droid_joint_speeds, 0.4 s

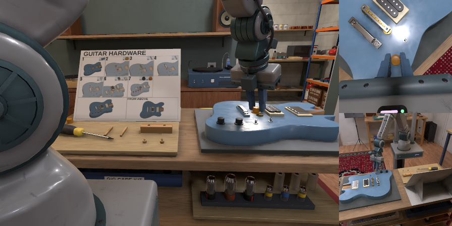R joints 41 29 -4 111 9 18 -9, 466 -360 972, 29 -27 -92, -67 -74 0, 18. Torso joints 546. Camera -96 -152 1134, 95 7 -31, 7 -100 -2

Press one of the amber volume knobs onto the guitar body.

[0.01, 0.01, 0.01, 0.00, 0.00, -0.01, -0.01, 0.89, 0.000]
